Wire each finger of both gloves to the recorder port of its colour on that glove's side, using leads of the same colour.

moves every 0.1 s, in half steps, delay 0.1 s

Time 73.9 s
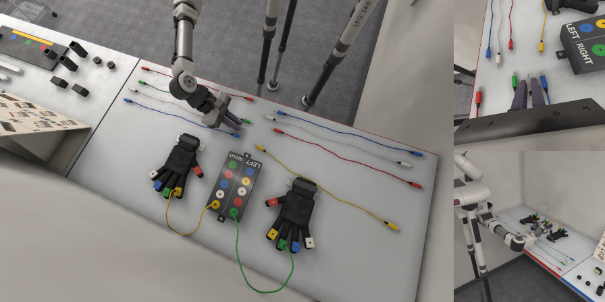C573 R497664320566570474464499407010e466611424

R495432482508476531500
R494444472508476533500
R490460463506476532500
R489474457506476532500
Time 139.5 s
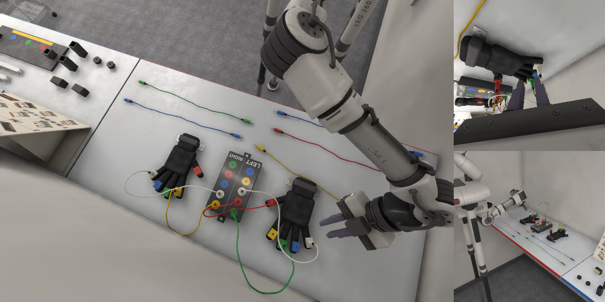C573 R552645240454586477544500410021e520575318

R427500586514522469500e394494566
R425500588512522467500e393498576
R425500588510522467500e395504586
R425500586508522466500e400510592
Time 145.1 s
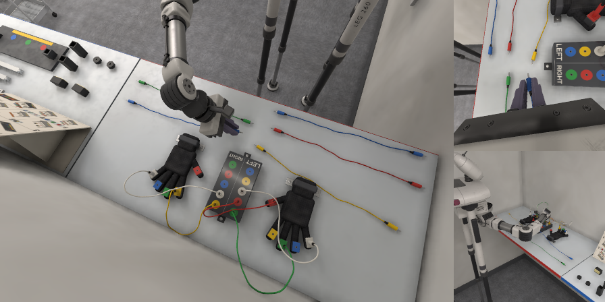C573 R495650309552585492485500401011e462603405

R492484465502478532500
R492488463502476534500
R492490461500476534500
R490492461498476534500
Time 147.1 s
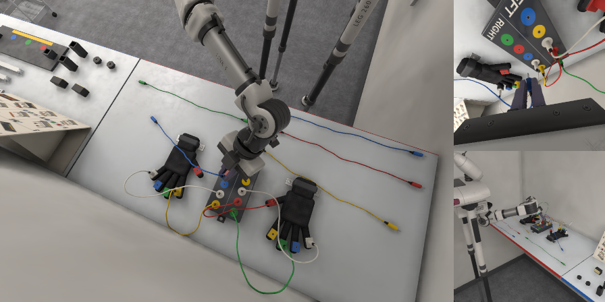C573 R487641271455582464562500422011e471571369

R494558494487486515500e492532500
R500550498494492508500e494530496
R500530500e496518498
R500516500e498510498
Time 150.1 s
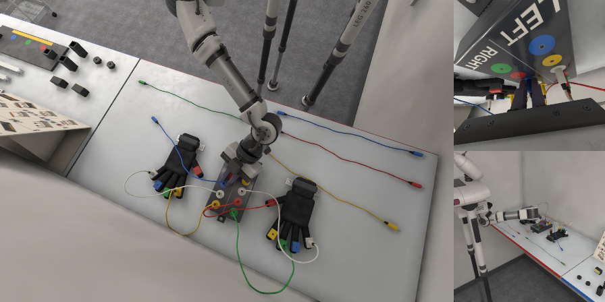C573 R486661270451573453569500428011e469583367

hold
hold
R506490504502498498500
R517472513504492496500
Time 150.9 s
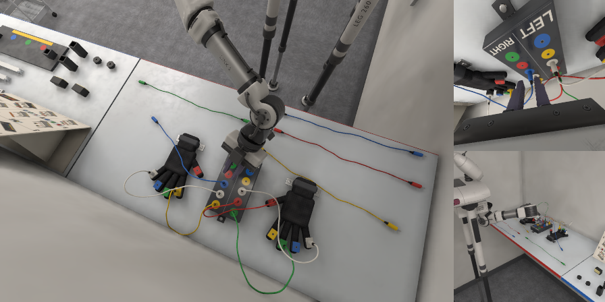C573 R491650276461579453577500436021e469575373

R471476540523472483500e483502577
R458490537523472483500e484518567
R450498537523472485500e486520557
R448498537523470487500e493510542
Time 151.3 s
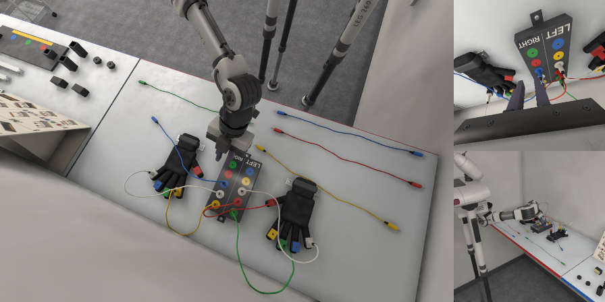C573 R485645284478589461588500452021e466572388

R448500539525470489500
R446500539527472492500
R448500537527472492500
R448498535527470492500
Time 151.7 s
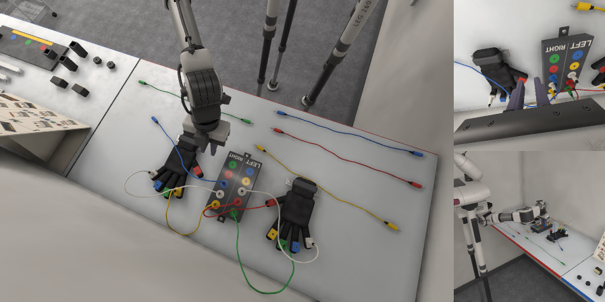C573 R474644292492596474595500470021e465574395

R448498537526470494500e500502494
R446498537526472496500e501498486
R446498537528472498500e501498480
R446498535528472500500e502500474
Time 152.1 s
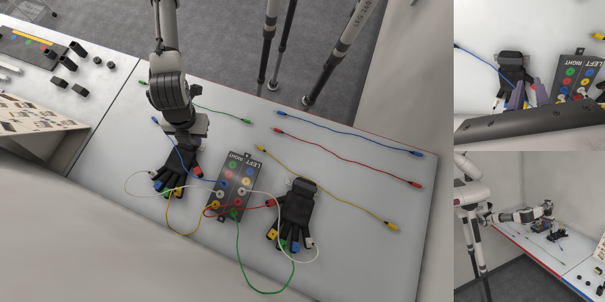C573 R463644299500600491600499490021e465575394

R448498535528470502500e504496474
R446498537526472502500e503494476
R446496537526472502500e504494474
R446496537528472504500e506494472
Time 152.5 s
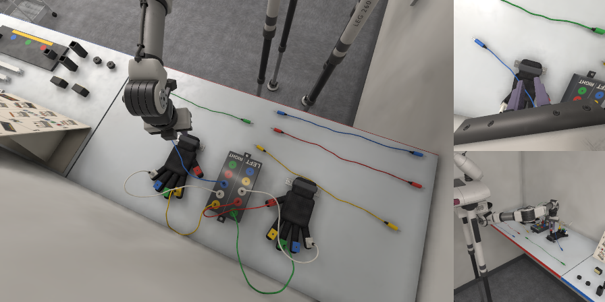C573 R452643306500600509599499511021e465575390

R446496535528470506500e506494472
R446498533526472508500e505494476
R446496535525472510500e505492480
R448498535525472510500e505494482
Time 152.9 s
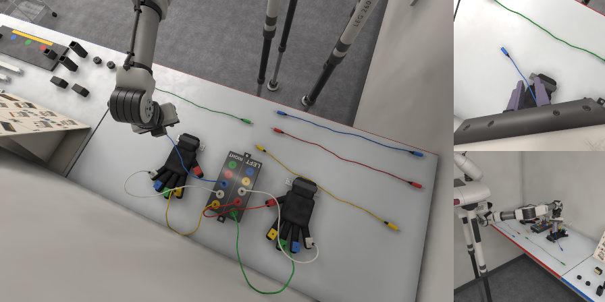C573 R441643313492596527595499530021e466574385

R450500533525472512500e505494484
R454508529523472511500e503498486
R462516524521472511500e503498488
R469526518521474513500
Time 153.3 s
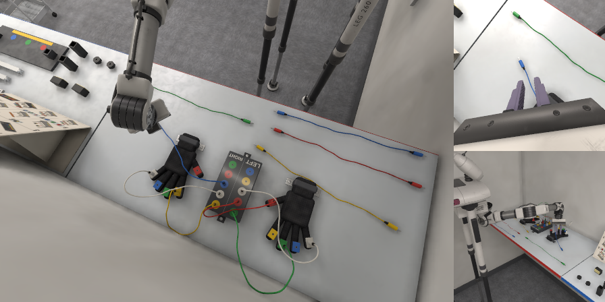C573 R431644320478589540587500549021e467573382

R479540511519476513500
R490554505517476513500
R496554502515478513500
R498544500511484511500
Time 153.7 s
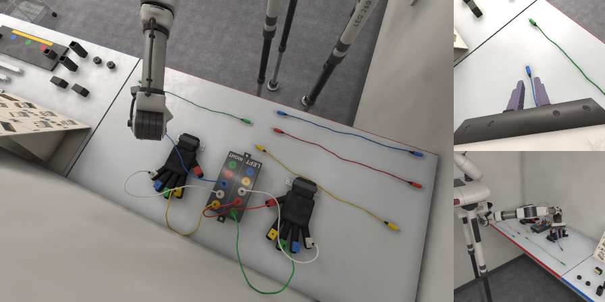C573 R427653322463581546578500563021e467575378

R500530498508490506500
R500518500504494502500
hold
hold
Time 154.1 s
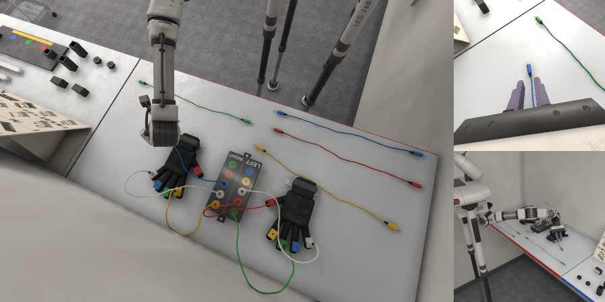C573 R427658322457577547573500568021e467578376

R500500500
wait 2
R487510513506500506500
R476518527511500511500e500508492
R470528536513500513500e500510492
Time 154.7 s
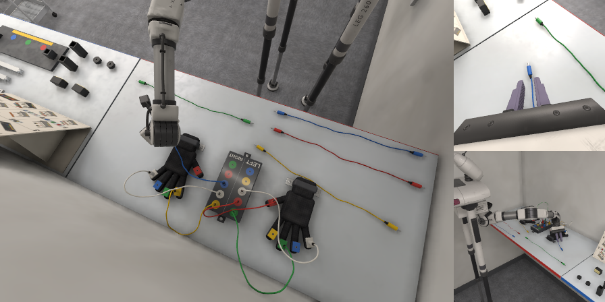C573 R426660323455575549573500568021e467579376

R470530534513500513500
R474532528509500511500
R483530519506500506500
R489530513
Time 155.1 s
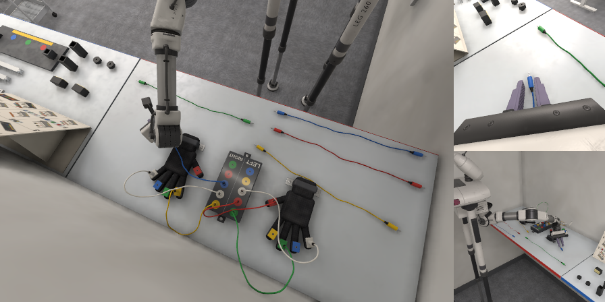C573 R420666330449567554573500568021e467582374

R494526508
R496518504
hold
hold
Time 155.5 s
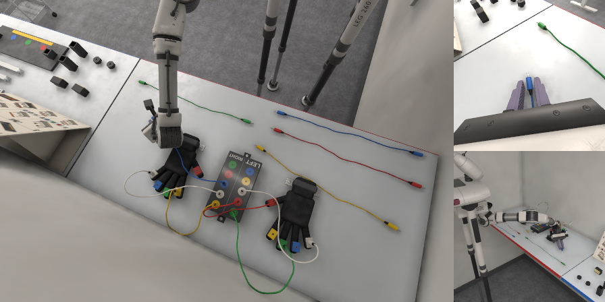C573 R419670331449566555573500568021e466585374

hold
R500502500500500500479
hold
hold
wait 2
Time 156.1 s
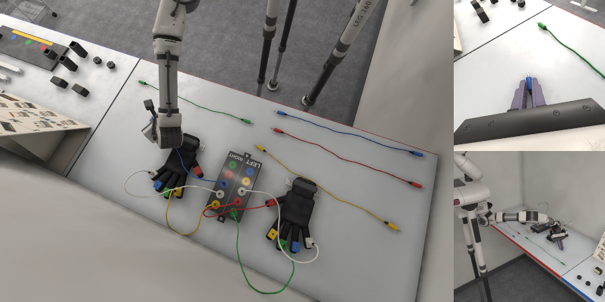C573 R419670331449566555573500568011e466585374

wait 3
R500478500494504496500
R500454500489510489500
R500428494483516485500e500456528
R503424486479520483500e503458522
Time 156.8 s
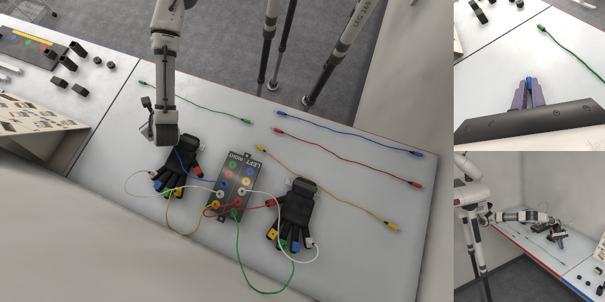C573 R419666331453570554575501566011e466583377

R506428472475522482500
R508440462473522482500
R509452450473522482500
R512464443473524484500
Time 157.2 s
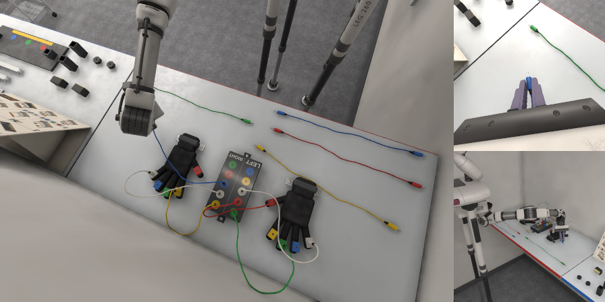C573 R420652326469583546584501554011e466577380

R512474433473524486500
R512478429471522488500e506506472
R515480427471522488500
R515478427469522490500
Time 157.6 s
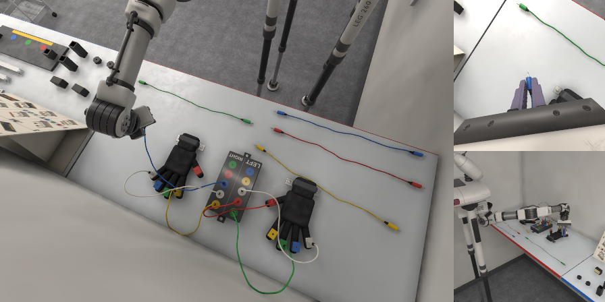C573 R422645313485593533592500540011e467578375

R515480425469522490500
R513480427468522492500
R513480427468522494500
R513478427468524496500e505498488
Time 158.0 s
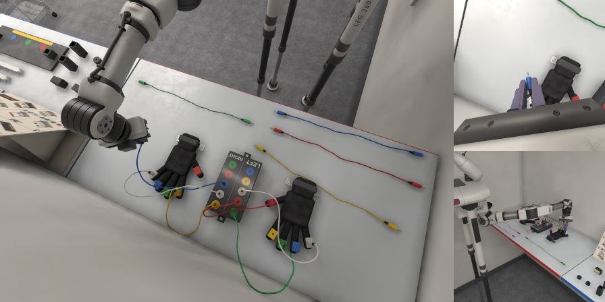C573 R425641298496599514597500525011e468580370

R515480427468524496500
R515480427468522496500
R512482429468522498500
R510482430466522500500
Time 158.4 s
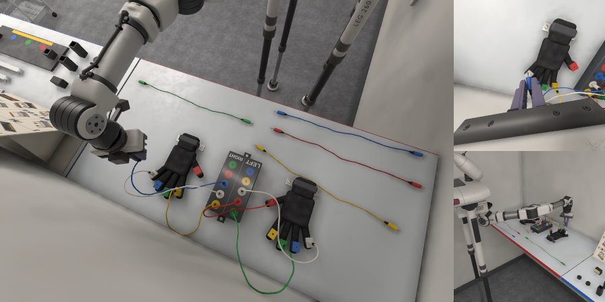C573 R428636283500600492600501508011e469581368

R510486438466522502500
R509492448466520502500e488502527
R508500464466520502500
R505508480466520504500
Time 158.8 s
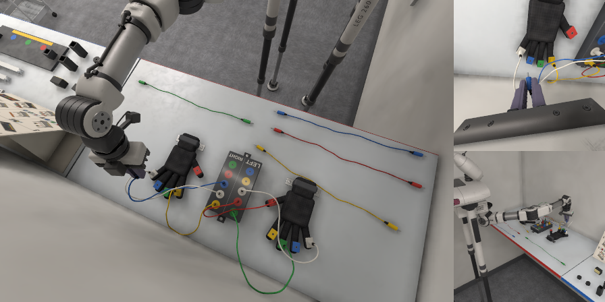C573 R430633271497595470600501492011e468582371

R502522496466518506500
R500536504466518506500
R500558506468518506500e486530569
R502572502472516506500
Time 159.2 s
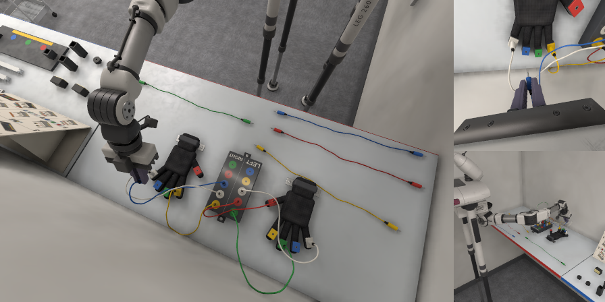C573 R431637269488585449598501478011e464585385

R504568500482510505500
R502552500
R500530500498502502500
R500516500
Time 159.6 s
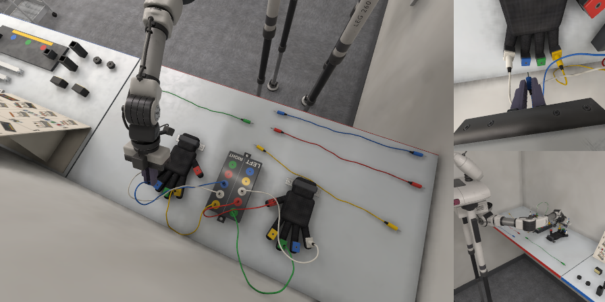C573 R431649269481577439596500470011e463592392

hold
hold
hold
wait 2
R500508502496500500500
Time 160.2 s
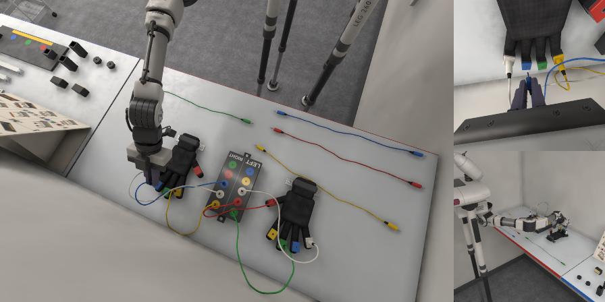C573 R431652269480577439595500470011e462593391

R500514502494498502500
R500516502
R500512502
R500514500e500500496
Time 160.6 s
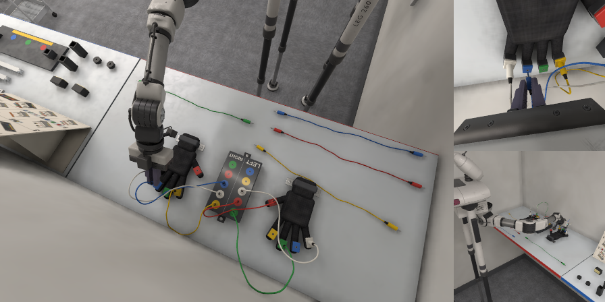C573 R431654269480575437596500470011e462595393

R500518500
R500524500
R500530502
R500536500
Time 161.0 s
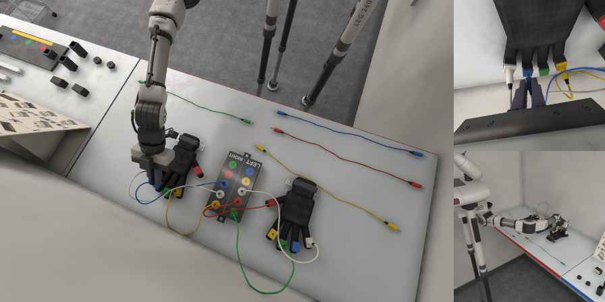C573 R431657269480574436596500471011e462596393

R502540500
R502540500
R502530500
R502518502
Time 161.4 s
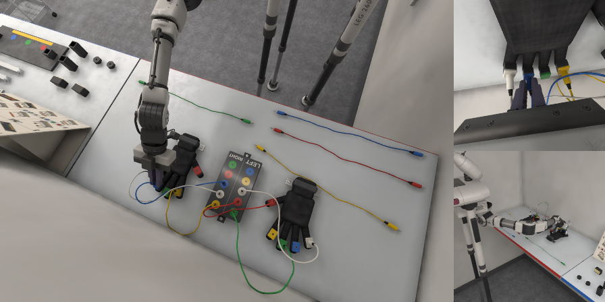C573 R431658269479573435595501470011e462598393

R500508500
R502504500
hold
hold
